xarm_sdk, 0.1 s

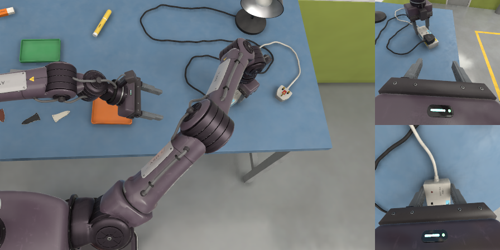R 500 -617 21, 0 0 -100, -81 -59 0, 57. L 408 -346 132, -1 -83 -56, -100 1 0, 72. Camera 15 -307 999, 35 -13 -93, -7 -99 11
right.set_servo_cartesian([500.4, -617.5, 21.2, -180.0, -0.2, -53.8])
right.set_gripper_position(443)
left.set_servo_cartesian([408.5, -345.6, 132.4, 179.7, -56.2, -90.2])
left.set_gripper_position(558)

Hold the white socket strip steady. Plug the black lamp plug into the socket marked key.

right.set_servo_cartesian([500.2, -620.7, 21.0, -180.3, -0.5, -54.3])
right.set_gripper_position(367)
left.set_servo_cartesian([408.4, -345.2, 132.1, 179.7, -56.2, -90.2])
